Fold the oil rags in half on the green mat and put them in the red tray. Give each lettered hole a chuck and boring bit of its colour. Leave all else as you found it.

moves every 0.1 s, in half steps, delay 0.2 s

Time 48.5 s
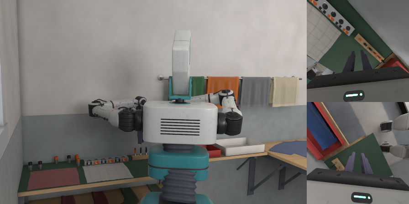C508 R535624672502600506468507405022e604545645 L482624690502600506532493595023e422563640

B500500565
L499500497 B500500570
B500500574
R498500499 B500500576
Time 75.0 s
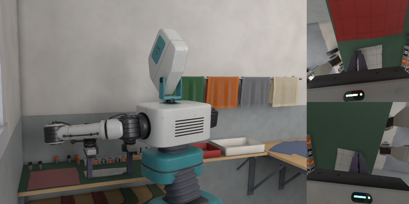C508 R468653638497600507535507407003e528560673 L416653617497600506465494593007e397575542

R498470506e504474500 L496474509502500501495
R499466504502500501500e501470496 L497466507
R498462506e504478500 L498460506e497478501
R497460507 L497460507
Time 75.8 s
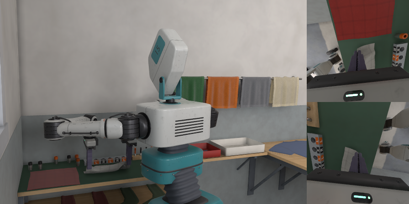C508 R467641640497600507535508407003e531552673 L415641621497600507465492593002e396570544

R503450514502500501500 L503450514
R506450517504500501500 L506450517504500501500
R512450518504500501500 L512450518
R518452520504500501500 L516452519504500501500
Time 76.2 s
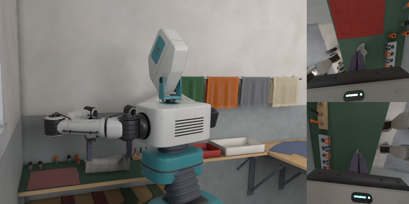C508 R467630643497599510535510407003e533546673 L415630623496600509465490593002e396566545

R522454521504500501500 L522454521504500501500
R526456521504500500500 L528458522504498501500
R533462521504498500500 L533462521504498501500
R536468524504498501500 L536468518504498501500
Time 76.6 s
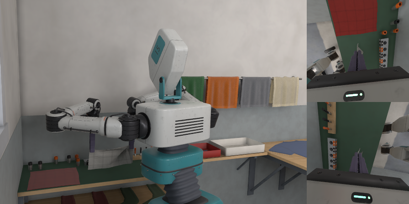C508 R471619647495599513535513407003e539540674 L419619627495599512465487593002e397562549

R537472525504498501500 L540472518504498501500
R538476523504496500500e547482507 L542476518504496501500e509480527
R538482523504496500500 L541482516504496501500
R538486523504496501500 L541486516504496501500
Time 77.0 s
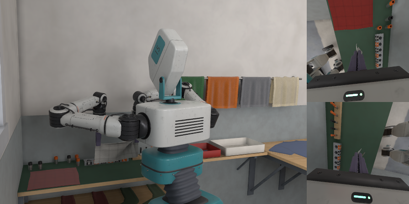C508 R477612652494599515536516408003e549537677 L425612631494599514464485592002e399559556

R537490521502496501500 L539490515504496501500
R535492520503496499500 L538490512502496501500
R532492517503496499500 L535492509503496499500
R530494516502496501500 L533496508503496499500
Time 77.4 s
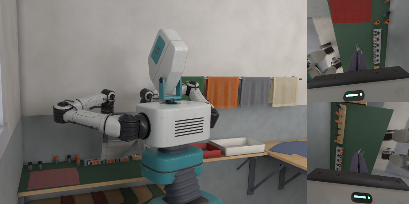C508 R487608657492598517539519410003e559535679 L436608635492598517461481590002e401556562

R528496515 L531498508502496501500
R525500512502498501500 L527498508502496501500
R515500506 L514498503
R504500501 L504500501
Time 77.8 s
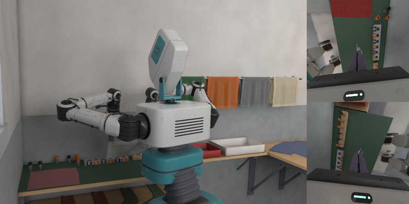C508 R494607661491598519541520411003e568536680 L443607638491598518458480589002e403554568

hold
hold
hold
hold
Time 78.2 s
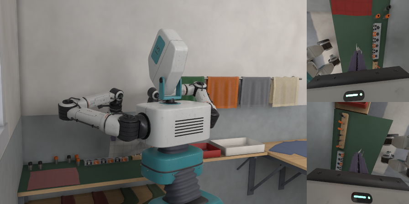C508 R495606662491598519542521412003e570536680 L445607638491598518457480588002e404554569

B500500495
B500500486
B500500474
R502500501 B500500463
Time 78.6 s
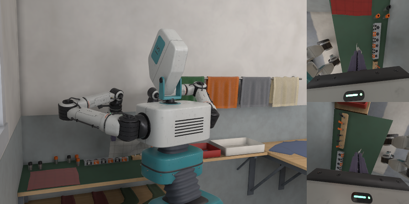C508 R496607662491598519542521412003e570536680 L446607639492598518458480588002e404554570

B500500452
R502500501 L502500501 B500500443
B500500436
R502500501 B500500431
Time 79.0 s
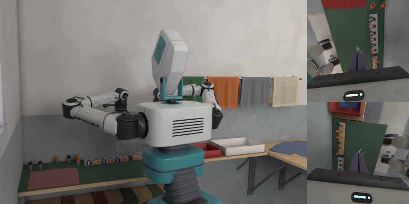C508 R507607665493598520532521408003e583536675 L454607647494598519467480592002e405554583

L500498500502502501500 B500500427
B500500424
B500500424
L502500501 B500500426
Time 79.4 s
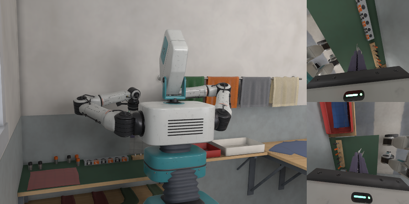C508 R529607668498598521512521403003e605536661 L474607661498598520488479597002e412554609

B500500429
B500500434
L498500499 B500500441
B500500450
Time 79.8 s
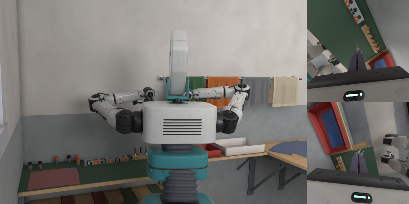C508 R550607666502598521492521403003e626536641 L495607671502598521508479597002e426554635

L498500499500500500500 B500500460
B500500470
B500500481
R498500499 L497500501
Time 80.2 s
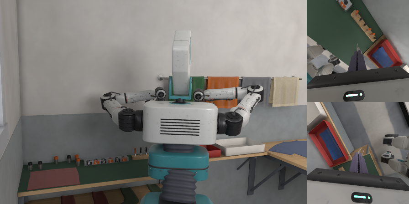C508 R568607661505598521475521405003e637536625 L514607675505598520525479595003e439554650

R497500501
hold
hold
hold
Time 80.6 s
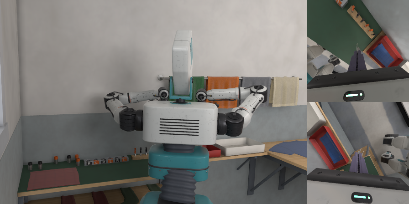C508 R572607659506598520471521407003e639536622 L519607676506598520529479593003e442554653

hold
hold
R509500510500496500500 L507500503502496501500
R521500519502492501500 L515500506503494499500
